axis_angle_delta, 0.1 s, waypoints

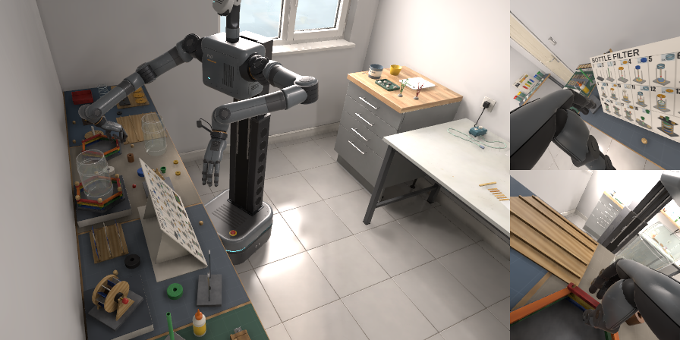R 487 -421 54, 0 -1 -100, -87 50 0, 29, tips 16 24 124, 26 69 125, 6 69 124, -13 40 64. L 544 341 271, 0 1 -100, -87 -50 0, 96, tips 17 13 122, 29 -106 123, 6 -107 125, -18 -107 121. Base. Camera 1332 1136 1143, -64 -47 -61, -63 78 6

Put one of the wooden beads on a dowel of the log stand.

right position: 0.1 0.0 0.0; rotation: -0.12 -0.99 -0.04 0.1; gripper: 2.9; thumb: 0.0 0.0 0.0; index: 0.0 0.0 0.0; middle: 0.0 0.1 0.0; ring: 0.0 0.0 0.2
left position: 0.1 0.0 0.0
base: 0.0 0.0 0.0
